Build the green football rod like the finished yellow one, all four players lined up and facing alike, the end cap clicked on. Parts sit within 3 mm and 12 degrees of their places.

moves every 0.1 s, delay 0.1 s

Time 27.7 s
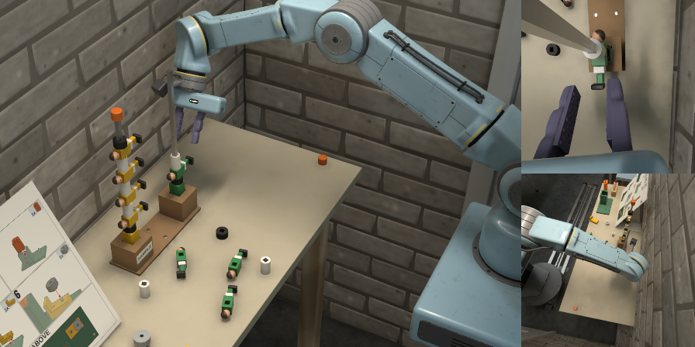C539 R470750590481584450406500535029e547681578

R537516491500501500500
R533519474502500499500
R527521461504500498500
R519520451505499498500
R513518448505498497500
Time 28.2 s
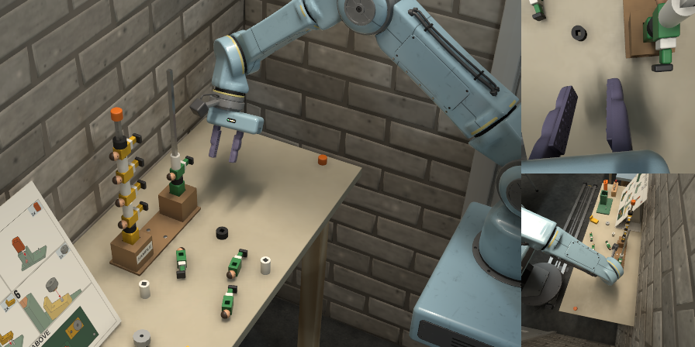C539 R488759583480586452407500538032e555667576

R509518447505498497500
R507518446506497498500
R505517447506497498500
R504517448505498498500
R503516456504499498500
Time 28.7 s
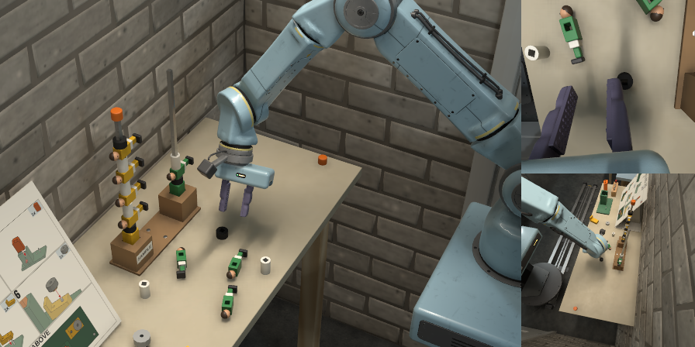C539 R493769554486591461406500534032e551660560

R502513468504499498500
R501512480
R500511490501499500500
R500507497
hold
